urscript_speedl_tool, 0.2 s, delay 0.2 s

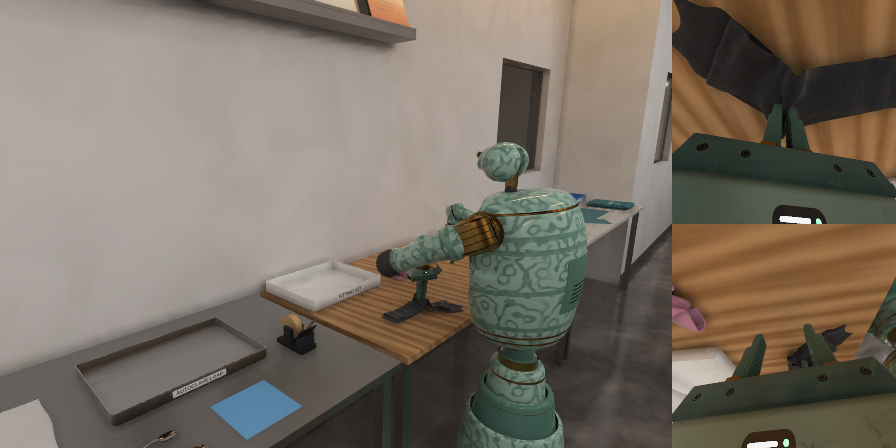R 477 563 1777, -21 97 -15, 76 7 -64, 54. L 338 659 1593, 0 100 0, -95 0 -30, 8. Base. Camera 706, 0 22 98, 100 1 0

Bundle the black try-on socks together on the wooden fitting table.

speedl(in_tool([0.000, 0.000, 0.000, 0.00, 0.00, 0.00]), a=5) # right
rq_move(130) # right
speedl(in_tool([0.002, 0.017, -0.135, 0.00, -0.02, 0.10]), a=5) # left
rq_move(236) # left
set_base([0.000, 0.000, 0.00])
